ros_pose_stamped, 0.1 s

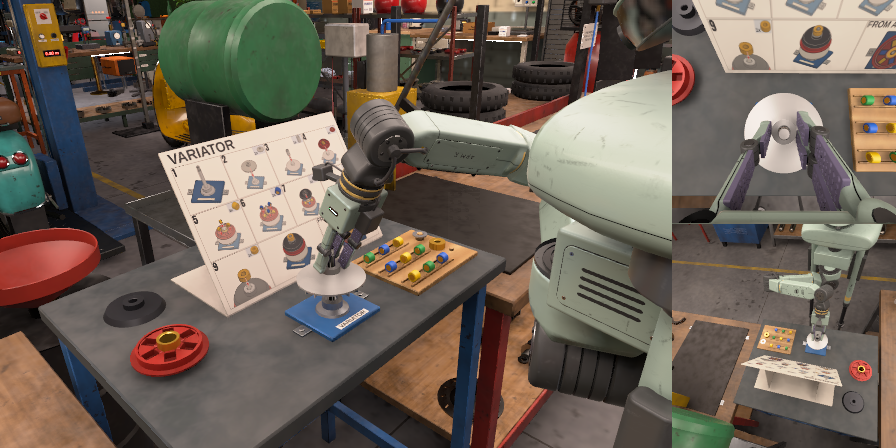R 618 68 110, 42 7 -90, 17 -99 0, 31. Camera 11 487 500, 74 -53 -41, -59 -81 -3
pose: {position: {x: 0.6179, y: 0.0677, z: 0.1098}, orientation: {x: -0.972, y: -0.085, z: -0.217, w: 0.018}}
gripper: {position: 0.0313}

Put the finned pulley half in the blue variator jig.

pose: {position: {x: 0.6178, y: 0.0680, z: 0.0833}, orientation: {x: -0.973, y: -0.085, z: -0.216, w: 0.018}}
gripper: {position: 0.0191}
